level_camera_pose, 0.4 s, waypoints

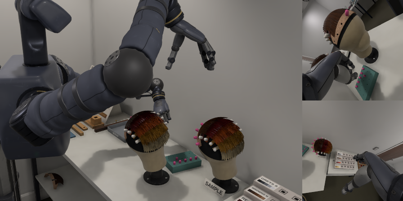R 115 231 897, 0 100 0, 98 0 21, 96, tips 15 -12 123, 21 106 124, 4 106 125, -13 107 122, -28 104 102. L 77 667 1373, 32 93 -17, 12 14 98, 6, tips 15 -32 124, 16 -62 125, 7 -43 74, -10 -40 65, -22 -40 59. Base. Camera 849, 1 36 93, 100 -3 0
R529558474500600500598500521096t500500500i500500500m500500500r500500500l500500500 L519667593532593483512514598006t500500500i500500500m500500500r500500500l500500500 B500500500

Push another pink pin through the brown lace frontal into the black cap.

L536692583529596497508501600006l501500500
